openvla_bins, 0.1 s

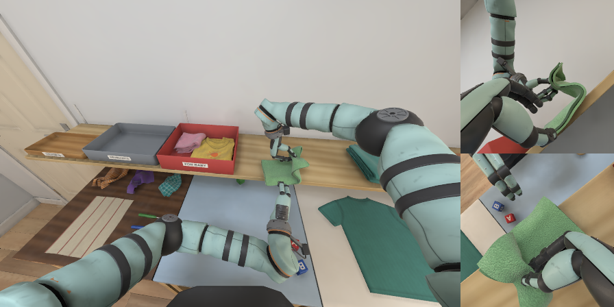R 231 17 581, 87 43 23, -48 71 51, 2, tips 13 26 105, 18 40 105, 7 41 104. L 173 135 525, 18 -20 96, -9 97 22, 36, tips 13 -15 104, 17 -64 105, 4 -64 105. Base. Head 0 40. Camera 793, 0 -76 -65

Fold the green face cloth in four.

127 129 129 128 130 124 0 128 128 128 128 128 128 128 128 128 128 128 128 128 128 128 113 128 128 128 128 128 128 128 128 128 128 128 128 128 128
